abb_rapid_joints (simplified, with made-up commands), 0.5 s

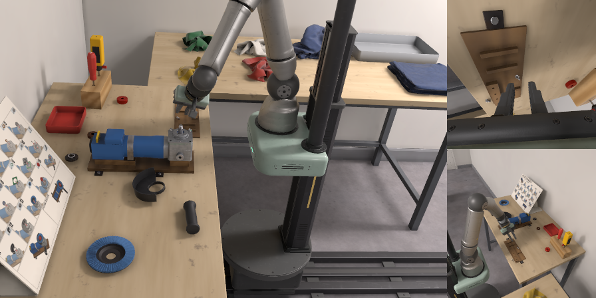R joints 6 13 41 134 -56 58 -17, 396 65 71, 28 -53 -80, 96 12 25, 22. Torso joints 452. Camera 418 1464 847, -11 -83 -55, -99 7 8
MoveAbsJ [5.8,13.2,40.9,133.9,-56.4,58.0,-17.2], v10, fine, tool0;
g_MoveTo 22.1;
Set_torso [452.3];

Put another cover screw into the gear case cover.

MoveAbsJ [-0.2,21.5,38.2,136.0,-69.6,71.2,-24.5], v80, fine, tool0;
